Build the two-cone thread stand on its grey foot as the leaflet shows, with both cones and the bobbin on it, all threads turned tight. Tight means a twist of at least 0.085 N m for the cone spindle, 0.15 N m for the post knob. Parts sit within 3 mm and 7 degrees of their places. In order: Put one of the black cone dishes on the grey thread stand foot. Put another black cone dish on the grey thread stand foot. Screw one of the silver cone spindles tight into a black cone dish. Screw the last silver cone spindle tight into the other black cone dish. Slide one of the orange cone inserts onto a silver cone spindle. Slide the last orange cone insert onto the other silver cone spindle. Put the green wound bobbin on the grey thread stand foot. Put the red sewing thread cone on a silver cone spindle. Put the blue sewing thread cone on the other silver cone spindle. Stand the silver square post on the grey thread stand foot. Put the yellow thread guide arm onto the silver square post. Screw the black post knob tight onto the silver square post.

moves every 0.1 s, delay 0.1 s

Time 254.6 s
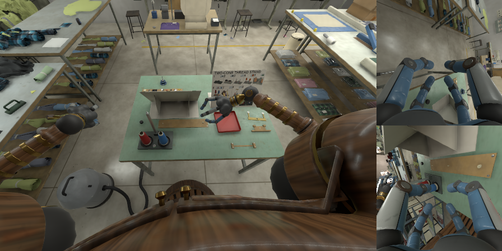C558 R533666375424565500542550424061t500460678i540500679m500541679r460501678e651616294 L354650364456561566446423534044t500532679i532500678m500468679r468500679e334595227 E489558

R550507508500500488500
R549507507500500488500e512474500
R549508507500500489500e511475500
R549509507500500489500e509478501
R549509508500500489500e507480502
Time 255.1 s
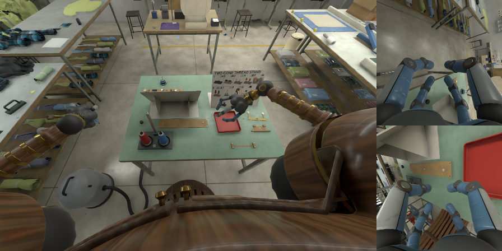C558 R565672380440580500552539424061t500460678i541500679m500541679r460501678e659601291 L354650364456561566446423534044t500532679i532500678m500468679r468500679e334595227 E489558

R549509508500500489500e506480503
R549510507500500488500
R549510507500500488500
R548509507500500488500
R548510507500500488500e502485506
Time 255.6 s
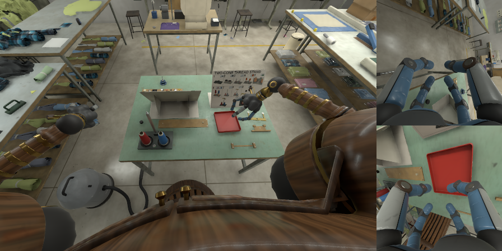C558 R590677384457590500559528424061t500460678i541500679m500541679r460501678e662593291 L354650364456561566446423534044t500532679i532500678m500468679r468500679e334595227 E489558

R548511508500500488500e502484506
R548511507500500489500e501486507
R547511507500501488500e500489508
R547511507500501488500e500489507
R546512506501500488500e499491508
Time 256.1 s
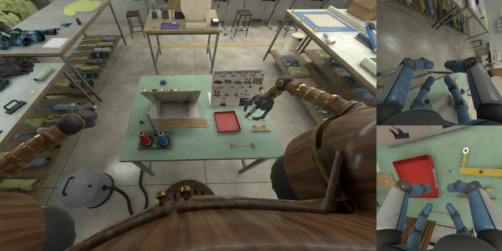C558 R621685389478598499563513424061t500460678i541500679m500541679r460501678e663585294 L353650364456561566446423534044t500532679i532500678m500468679r468500679e334595227 E489558

R544511506501500488500e498494509
R540510506500500489500e497495511
R533509505500500491500e497498510
R526508504501500493500e498499506
R519508503501500494500
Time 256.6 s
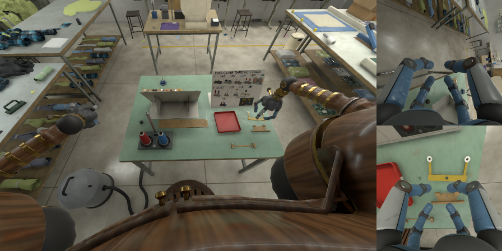C558 R642691393496600500565503424061t500460678i541500679m500541679r460501678e662583297 L353650364456561566446423534044t500532679i532500678m500468679r468500679e334595227 E489558

R513508502500500495500
R505507501
R501504500
R499502499
R499500499501500500500
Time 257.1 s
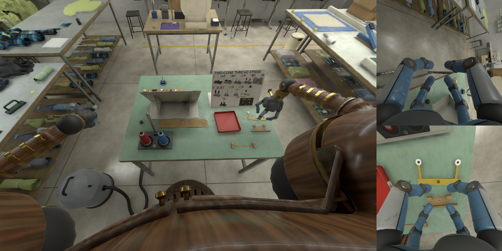C558 R646695394500600499565500424061t500460678i541500679m500541679r460501678e661584299 L353650364456561566446423534044t500532679i532500678m500468679r468500679e334595227 E489558

hold
hold
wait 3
R498499499
hold
hold
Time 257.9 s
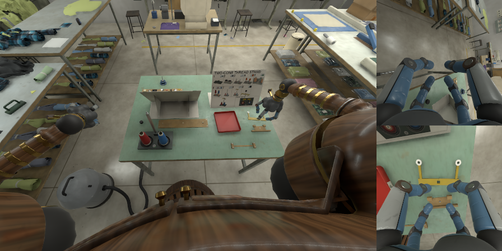C558 R645695394500600500565500424061t500460678i541500679m500541679r460501678e661584298 L353650364456561566446423534044t500532679i532500678m500468679r468500679e334595227 E489558

R499500500
R499505503i499500500m500498500r501499500
R499513506t500505498i492500497m500492497r508499497
R499521508t500501500i499500500m500499500r501500500e491511514
R499526508500501499500t500505499i493500498m500493498r507500498
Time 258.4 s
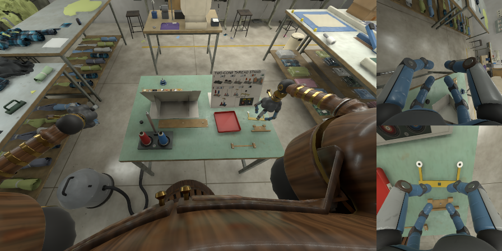C558 R645699396500600500565500424055t500462678i537500677m500537678r463500677e659588302 L353650364456561566446423534044t500532679i532500678m500468679r468500679e334595227 E489558

R499524505t500499502i502500502m500501502r498500502
R500519501t500501500i497500500m500497500r502500500
R500512498t500507498i490500497m500490497r510500497
R500507498t500500501i502500501m500502501r498500501
Rt500498501m500504501
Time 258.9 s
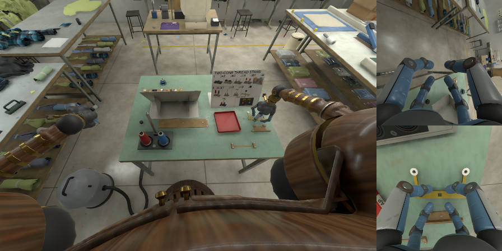C558 R645710398500600499564499423049t500464678i534500677m500533678r466500677e656594305 L354650364456561566446423534044t500532679i532500678m500468679r468500679e334595227 E489558

hold
hold
hold
hold
R499500499
R499502499
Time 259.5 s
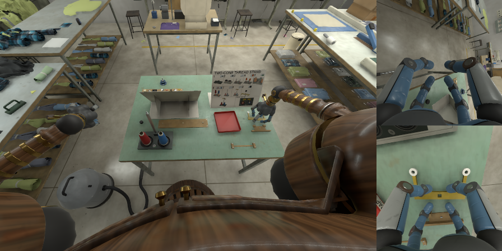C558 R645711398501600500564500423055t500462679i538500679m500537679r463500679e656594305 L353650364456561566446423534044t500532679i532500678m500468679r468500679e334595227 E489558

R500503499
R500502499
R500499499
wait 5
R499500499t500502500i498500500m500499500r502500500
R499501499t500507500i492500500m500493500r507500500
Rt500512500i488500500m500488500r512500500
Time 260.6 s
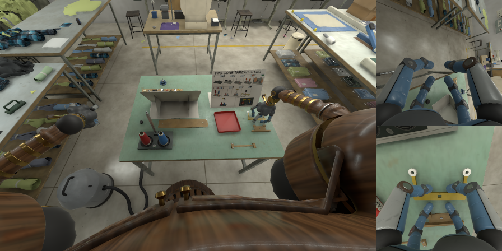C558 R645712398500600500564500423055t500463679i538500679m500537679r463500679e655595305 L354650364456561566446423534044t500532679i532500678m500468679r468500679e334595227 E489558

R500501499t500512500i487500500m500488500r512500500
Rt500512500i488500500m500488500r512500500
Rt500503499i496500498m500496498r504500498
Rt500503497i494500496m500494496r507499496
Ri495501496m501495496
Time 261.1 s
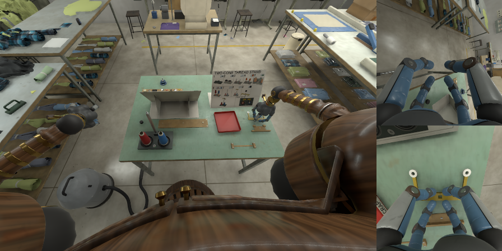C558 R645712399500600500564500423029t500476680i525499680m499525680r474501680e656595305 L354650364456561566446423534044t500532679i532500678m500468679r468500679e334595227 E489558

Rt500507497i492501497m501492497r508499497
Ri491502497r509499497
Rt500506499i490502497m501491497r510499497
Rt500505498i490502496m502490496r510498496
Rt500505498
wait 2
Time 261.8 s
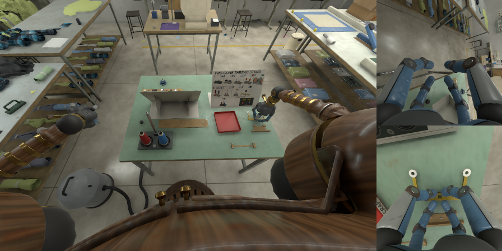C558 R645712398500600500564500423024t500479678i522497678m498522678r477502678e656595305 L354650364456561566446423534044t500532679i532500678m500468679r468500679e334595227 E489558

R500499499
R499496499500499500500
R493488498500496500500
R485480496500493500500
R473474495500487500500
R462471494500482500500e503482505
R457471493500480500500e502479507
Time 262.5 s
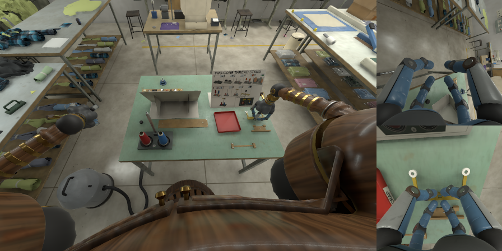C558 R636703397501600500576500435022t500479678i522496678m497521678r478503678e658588304 L353649364456561566446423534044t500532679i532500678m500468679r468500679e334595227 E489558

R456471493499479501500e500480510
R455471493499478501500e499482510
R454471493499478501500e497484512
R454471493499479501500e495483515
R454473492499480500500e494484516
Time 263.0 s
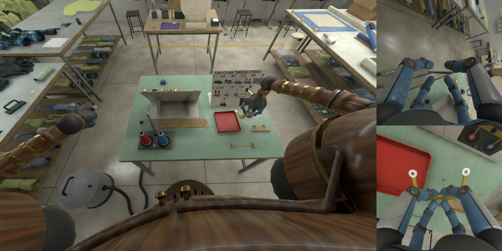C558 R614689394501600500594500467022t500479678i522496678m497521678r478503678e658580307 L354650364456561566446423534044t500532679i532500678m500468679r468500679e334595227 E489558

R454473492500480500500e492486518
R454473493500479501500e491484519
R454473493499479501500e489485521
R454474493499479500500e486486524
R454475493499480501500e485487524
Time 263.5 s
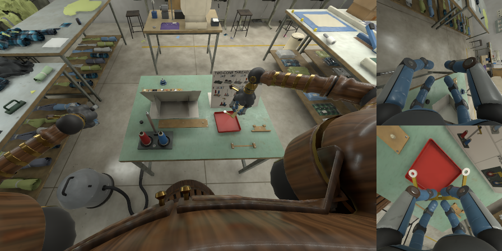C558 R586672389501600500599499511022t500479678i522496678m497521678r478503678e653568319 L354650364456561566446423534044t500532679i532500678m500468679r468500679e334595227 E489558

R454475492499480501500e483489524
R453475492500479500500e482488525
R453476492500479500500e478490528
R453478491499480500500e477492527
R453476493500480501500e475488527
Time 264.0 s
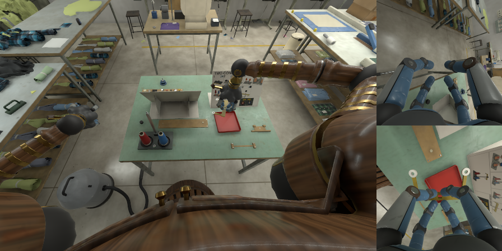C558 R562660386501600500589499546022t500479678i522496678m497521678r478503678e645563330 L354650364456561566446423534044t500532679i532500678m500468679r468500679e334596227 E489558

R453478492499479501500e473490527
R453478493500479501500e469492528
R452479492500479500500e469493527
R452479492500479500500e466493527
R452481491499479501500e463495526
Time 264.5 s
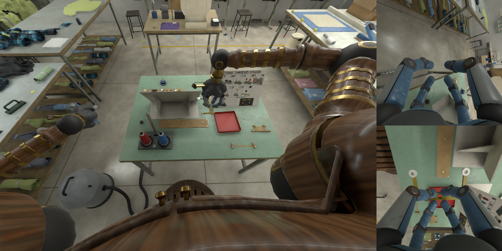C558 R532647382501600500560499580022t500479678i522496678m497521678r478503678e626556347 L354650364456561566446423534044t500532679i532500678m500468679r468500679e334596227 E489558

R451480492500479501500e461494525
R452482492500479500500e459495524
R452483492500478500500e458495522
R451484492500478501500e456495520
R451484492500478501500e456496518
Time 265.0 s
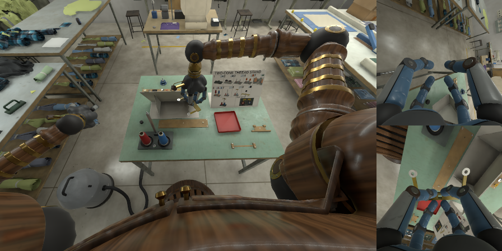C558 R508638378501600500526500597022t500479678i522496678m497521678r478503678e608552358 L354650364456561566446423534044t500532679i532500678m500468679r468500679e334595226 E489558

R452485492500477501500e455498516
R451486491500477501500e454498514
R450487491500477500500e452498512
R451489492500477500500e451500510
R450490492500476501500e449504508
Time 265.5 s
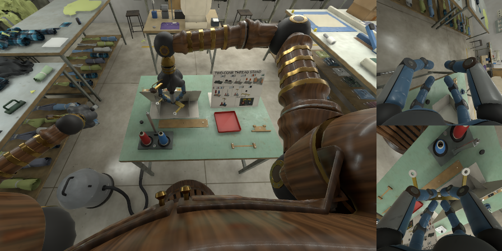C558 R476629373501600500477501597022t500479678i522496678m497521678r478503678e577549367 L354649364456561566446424534044t500532679i532500678m500468679r468500679e335595226 E489558

R451491491500476501500e452502505
R455494491501478501500e453501502
R459495493501480501500e457504501
R467497494500483501500e465506500
R475499495501486501500e472505499
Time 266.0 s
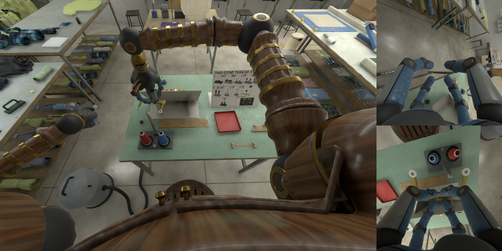C558 R450627369501600499438501579022t500479678i522496678m497521678r478503678e553551368 L354650364456561566446423534044t500532679i532500678m500468679r468500679e335596226 E489558

R484503496501491501500e480504498
R491504498500495501500
R497503499
R500501499
hold
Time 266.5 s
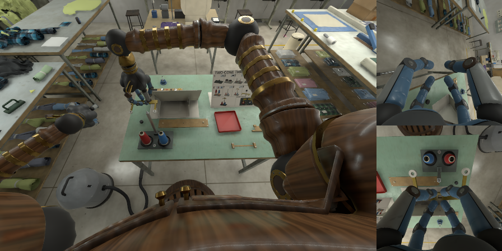C559 R443627368501600500429501570022t500479678i522496678m497521678r478503678e548551368 L354649364456561566446424534044t500532679i532500678m500468679r468500679e335595227 E489558

R502500499
hold
hold
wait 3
R503499499
hold
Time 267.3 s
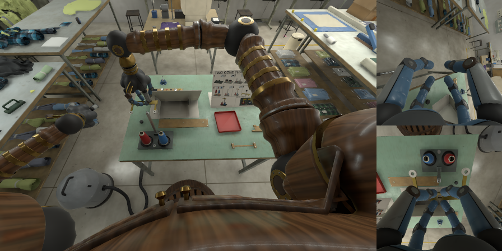C558 R443628368500600500429500570022t500479678i522496678m497521678r478503678e548551368 L354649364456561566446424534044t500532679i532500678m500468679r468500679e335595227 E489558

hold
hold
R502502497
R502505494
R503509490500501500500
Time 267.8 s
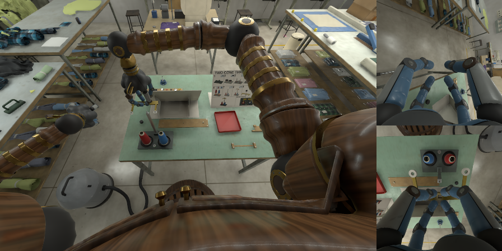C558 R444629367500600500429500570022t500479678i522496678m497521678r478503678e548552368 L354649364456561566446424534044t500532679i532500678m500468679r468500679e335595227 E489558

R503513488500502500500
R503513489499502500500
R503510490
R502507493
R502504496500501500500
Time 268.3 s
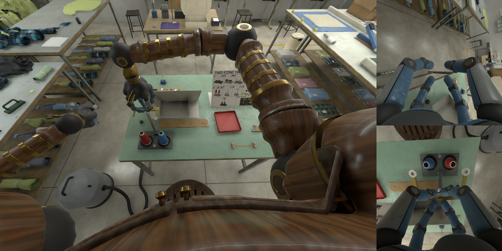C558 R445635362500600499431501572022t500479678i522496678m497521678r478503678e549556368 L354649364456561566446424534044t500532679i532500678m500468679r468500679e335595227 E489558

hold
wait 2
R501500499
R501502499
R501504499
R501504499
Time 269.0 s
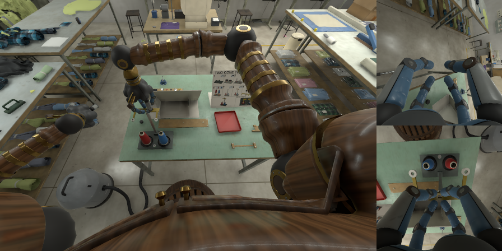C558 R445637362501600499431501573022t500479678i522496678m497521678r478503678e548557368 L354649364456561566446423534044t500532679i532500678m500468679r468500679e335595227 E489558

R501503499e497501500
R501503499e498501500
R501504499e497503500
R502504499e499505500
R502503499e499504500
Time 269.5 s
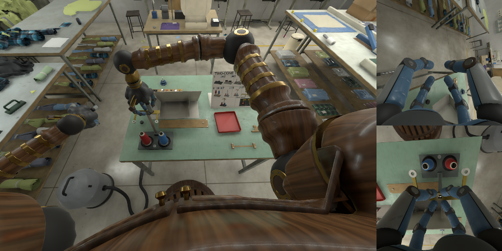C558 R444641362501600499431501573022t500479678i522496678m497521678r478503678e548560369 L354651364456561566446424534044t500532679i532500678m500468679r468500679e335596227 E489558

R502504499e498503499
R501504499
R501499499
hold
hold
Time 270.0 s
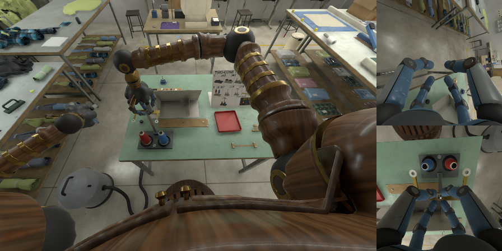C558 R444640362500600499431501573022t500479678i521496678m497521677r478503678e548558369 L354648364456561566446424534044t500532679i532500678m500468679r468500679e335594227 E489558

R502498499
hold
hold
hold
R501498499
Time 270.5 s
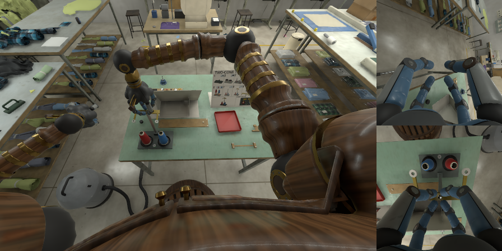C558 R444640362501600499431501573022t500479678i521496678m497521677r478503678e548558369 L354648364456561566446423534044t500532679i532500678m500468679r468500679e335595227 E489558

R501496499
R501496499499500499500
R502498500
R501499500499501499500
R501499500499501498500
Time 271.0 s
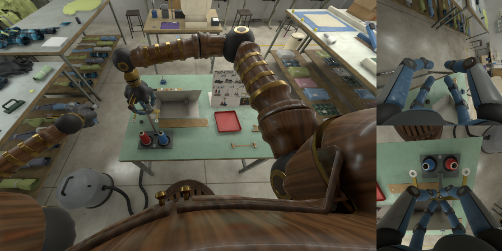C558 R445639362502600497432503573022t500479678i521496678m497521677r478503678e547558368 L354648364456561566446423534044t500532679i532500678m500468679r468500679e335595227 E489558

R501501499
R501503499
R502503499
R502503499
R501499499
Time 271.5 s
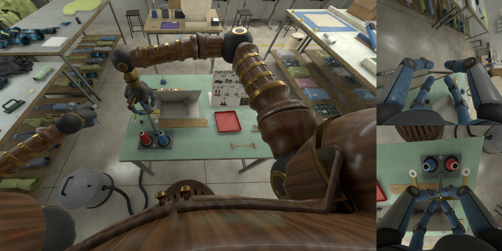C558 R444640362503600497432504573022t500479678i521495678m497521677r478503678e546559368 L354648364456561566446423534044t500532679i532500678m500468679r468500679e335595227 E489558

hold
hold
hold
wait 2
R502498499
R502496499
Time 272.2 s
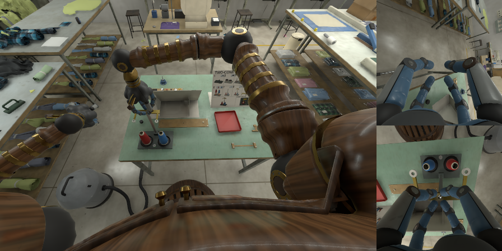C558 R444640362503600497432505573022t500479678i521495678m497521677r478503678e546558368 L354648364456561566446423534044t500532679i532500678m500468679r468500679e335595227 E489558

R502496499
R501497498500500499500
R501499497
R501502498
R502504499
